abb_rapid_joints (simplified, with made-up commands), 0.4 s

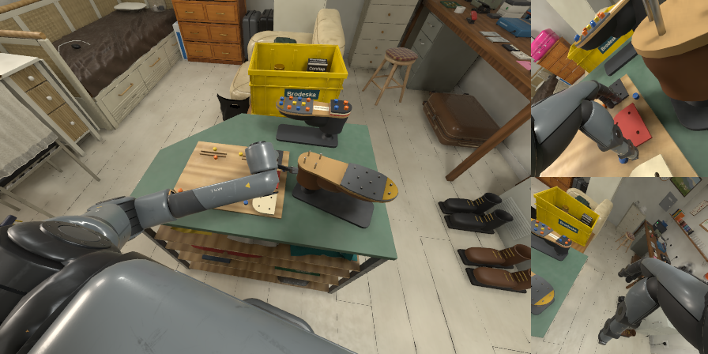R joints 62 91 -13 111 92 -100 38, 505 -335 1282, 0 0 -100, 100 0 0, 96, tips 17 -13 122, 29 106 123, 6 107 125, -18 107 121. L joints 19 43 -45 113 9 -78 69, 552 173 790, 0 1 -100, -97 -22 0, 87, tips 17 5 124, 28 -99 125, 6 -98 125, -13 -40 67. Torso joints 618. Base. Head 21 53. Camera 120 27 1365, 57 22 -79, 36 -93 0
T_ROB_R: MoveAbsJ [61.7,90.5,-12.9,111.1,92.0,-99.8,38.2], v10, fine, tool0;
T_ROB_R: g_MoveTo 96.0;
T_ROB_R: Set_thumb [16.8,-12.7,121.9];
T_ROB_R: Set_index [29.1,106.0,123.5];
T_ROB_R: Set_middle [5.6,107.0,124.6];
T_ROB_R: Set_ring [-18.0,106.8,121.1];
T_ROB_L: MoveAbsJ [19.4,42.6,-45.1,112.5,8.7,-78.3,69.3], v10, fine, tool0;
T_ROB_L: g_MoveTo 86.6;
T_ROB_L: Set_thumb [16.7,4.8,123.9];
T_ROB_L: Set_index [28.3,-98.5,125.1];
T_ROB_L: Set_middle [5.6,-98.1,124.7];
T_ROB_L: Set_ring [-13.1,-40.2,66.6];
Set_torso [617.6];
Set_base [0.0,0.0,0.0];
Set_head [21.1,52.6];

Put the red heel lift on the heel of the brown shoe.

T_ROB_L: MoveAbsJ [19.3,42.5,-45.4,112.1,8.4,-77.4,69.1], v10, fine, tool0;
T_ROB_L: g_MoveTo 86.4;
T_ROB_L: Set_thumb [16.8,4.8,123.9];
T_ROB_L: Set_index [28.2,-98.9,125.0];
T_ROB_L: Set_middle [5.6,-97.9,124.7];
T_ROB_L: Set_ring [-13.1,-40.6,66.6];
